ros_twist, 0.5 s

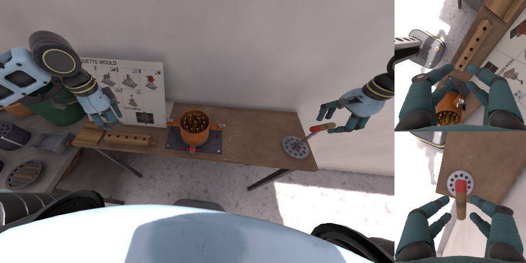R 447 -422 998, 1 0 -100, 94 34 1, 36, tips 18 -26 131, 19 25 131, -19 26 131, -19 -25 131. L 360 325 1008, 0 0 -100, 86 50 0, 24, tips 19 20 131, 19 -20 131, -19 -20 131, -19 20 131. Base. Head 7 57. Camera 122 8 1369, 53 6 -84, 12 -99 0

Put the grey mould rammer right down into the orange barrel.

right_twist: {linear: {x: 0.001, y: 0.008, z: -0.037}, angular: {x: 0.00, y: 0.00, z: 0.02}}
right_gripper: {position: 0.030}
right_thumb: {thumb_x: 0.000, thumb_y: 0.007, thumb_z: 0.000}
right_index: {index_x: 0.000, index_y: -0.010, index_z: 0.000}
right_middle: {middle_x: 0.000, middle_y: -0.011, middle_z: -0.001}
right_ring: {ring_x: 0.000, ring_y: 0.009, ring_z: 0.000}
left_twist: {linear: {x: 0.000, y: -0.001, z: -0.001}, angular: {x: 0.00, y: 0.00, z: 0.00}}
left_gripper: {position: 0.024}
left_thumb: {thumb_x: 0.000, thumb_y: 0.000, thumb_z: 0.000}
left_index: {index_x: 0.000, index_y: 0.000, index_z: 0.000}
left_middle: {middle_x: 0.000, middle_y: 0.000, middle_z: 0.000}
left_ring: {ring_x: 0.000, ring_y: 0.000, ring_z: 0.000}
cmd_vel: {linear: {x: 0.000, y: 0.000}, angular: {z: 0.000}}
head: {pan: 0.00, tilt: 0.00}
